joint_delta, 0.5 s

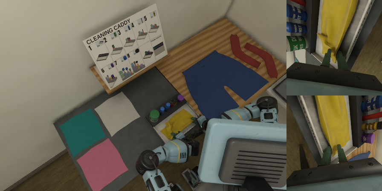R joints 82 63 -99 135 11 -70 1, 412 -251 34, 61 2 -79, 79 0 61, 20. L joints 105 -5 -117 104 38 -87 33, 415 -67 34, 61 1 -79, -79 0 -61, 20. Torso joints 416. Base. Camera 369 233 1210, 32 -24 -92, -60 -80 0

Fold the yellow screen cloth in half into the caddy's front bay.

R507507505522517480494500 L514511533535535484493500 B500500500
